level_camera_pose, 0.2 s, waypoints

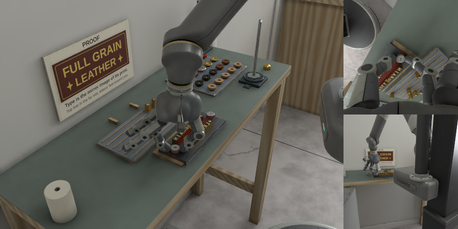R -8 589 710, -8 100 6, -100 -8 0, 21, tips 0 -24 176, 30 124 157, 0 20 179, -30 122 160. Base. Camera 631, -2 57 82, 100 3 0
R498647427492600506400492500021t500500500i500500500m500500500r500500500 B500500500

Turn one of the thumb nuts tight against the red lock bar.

R498648427492599506400491500005t500503499i500501499m500492497r500503497
